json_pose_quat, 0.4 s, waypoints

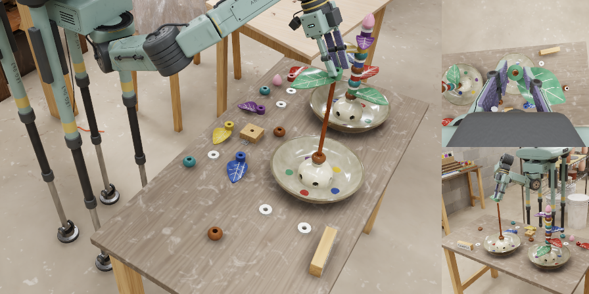R 863 118 396, 50 -5 -87, -10 -99 0, 31. Base. Camera 1155 -851 998, -40 63 -67, 84 55 0
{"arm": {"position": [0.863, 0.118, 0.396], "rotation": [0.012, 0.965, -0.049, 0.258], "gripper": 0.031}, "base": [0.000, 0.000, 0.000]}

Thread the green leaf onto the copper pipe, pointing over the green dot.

{"arm": {"position": [0.862, 0.117, 0.380], "rotation": [0.012, 0.965, -0.050, 0.257], "gripper": 0.022}}
